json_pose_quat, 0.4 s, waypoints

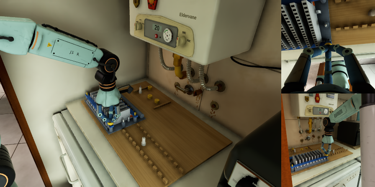R 373 37 82, 1 3 -100, -63 -78 -3, 2, tips 0 -8 145, 8 6 146, -8 5 146. Base. Camera 119 -526 580, 50 69 -53, 82 -58 1
{"arm": {"position": [0.373, 0.037, 0.082], "rotation": [0.017, -0.943, 0.333, -0.001], "gripper": 0.002, "thumb": [0.000, -0.008, 0.145], "index": [0.008, 0.006, 0.146], "middle": [-0.008, 0.005, 0.146]}, "base": [0.000, 0.000, 0.000]}

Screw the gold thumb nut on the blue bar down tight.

{"arm": {"position": [0.374, 0.038, 0.076], "rotation": [0.016, -0.801, 0.598, 0.007], "gripper": 0.016, "thumb": [0.000, -0.010, 0.146], "index": [0.016, 0.010, 0.150], "middle": [-0.017, 0.007, 0.150]}}
